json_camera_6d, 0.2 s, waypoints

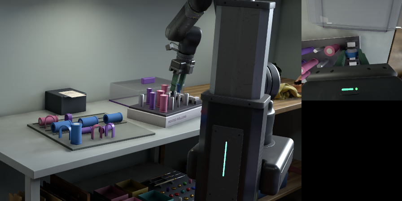R 105 -52 2034, -23 91 35, 60 -16 79, 39. Base. Camera 514, 6 -97 -23
{"arm": {"position": [0.105, -0.052, 2.034], "rotation": [-0.769, -0.388, 0.508, 0.598, -0.156, 0.786], "gripper": 0.039}, "base": [0.000, 0.000, 0.000]}

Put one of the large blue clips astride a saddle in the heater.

{"arm": {"position": [0.104, -0.030, 2.038], "rotation": [-0.769, -0.383, 0.512, 0.598, -0.150, 0.787], "gripper": 0.000}, "base": [0.000, 0.000, 0.000]}
